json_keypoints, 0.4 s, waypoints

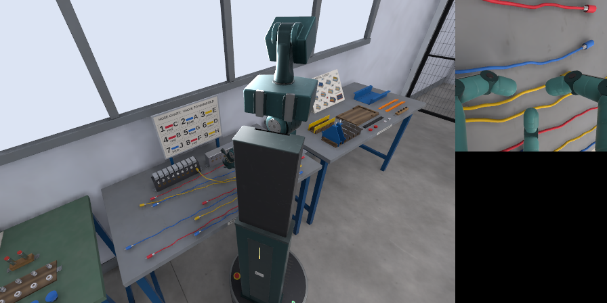R 300 321 64, 57 -4 -82, 34 -90 28, 38, tips 0 -27 137, 23 14 137, -24 14 136. Base. Camera -661 -160 1030, 69 39 -62, 43 -90 -8
{"arm": {"points": [231.9, 326.1, 162.6, 290.1, 346.9, 55.8, 309.4, 294.9, 71.8], "thumb": [0.0, -27.2, 136.6], "index": [23.5, 13.6, 136.8], "middle": [-23.6, 13.6, 136.4]}, "base": [0.0, 0.0, 0.000]}

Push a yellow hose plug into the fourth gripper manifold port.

{"arm": {"points": [273.9, 292.4, 143.1, 334.5, 298.5, 35.8, 341.0, 243.6, 51.7], "thumb": [0.0, -27.1, 136.6], "index": [23.1, 13.3, 136.7], "middle": [-23.7, 13.6, 136.3]}, "base": [0.9, 0.0, 0.000]}
